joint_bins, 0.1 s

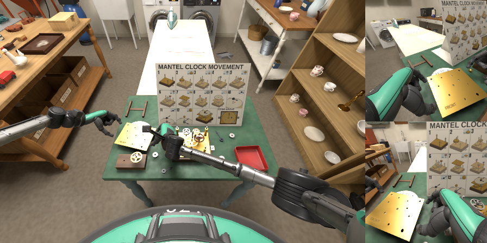R joints 31 14 -73 87 -8 -52 111, 445 123 913, 16 58 -80, 96 -27 -1, 40, tips 15 10 125, 15 85 125, 6 44 74, -10 41 66, -21 39 60. L joints 46 59 -75 66 138 -37 -38, 490 313 916, -15 -53 -84, -97 26 1, 40, tips 15 -9 124, 15 -84 125, 6 -44 75, -10 -40 66, -21 -39 60. Torso joints 436. Base. Head 0 52. Camera 77 0 1489, 62 0 -78, 0 -100 0

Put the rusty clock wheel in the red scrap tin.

129 129 129 132 130 125 126 105 128 128 128 128 128 128 128 128 128 128 128 128 128 128 128 128 128 128 128 128 128 128 106 128 128 128 128 128 128 128 128 128 128 128 128 128 128 128 128 128 128 128 128 128
